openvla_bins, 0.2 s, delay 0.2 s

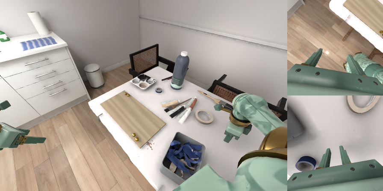R 392 192 539, 12 76 64, 66 -54 52, 28. L -429 158 450, 14 39 91, 94 25 -25, 80. Base. Head -29 44. Camera 1364, 0 -72 -69

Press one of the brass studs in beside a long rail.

90 114 144 128 123 128 66 128 128 128 128 128 128 185 128 128 128 128 128
